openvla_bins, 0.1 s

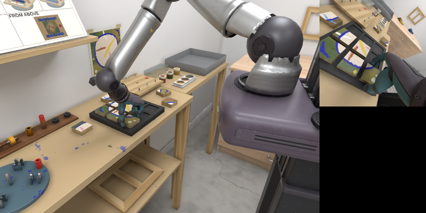R -118 49 905, -3 87 49, 55 -39 73, 66, tips 15 6 124, 24 87 125, 7 87 125, -10 41 60, -22 40 55. Base. Camera 1385, 2 -87 -49

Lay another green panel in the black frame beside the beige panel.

129 123 123 128 128 128 175 128 128 128 128 128 128 128 128 128 128 128 128 128 128 128 128 128 128
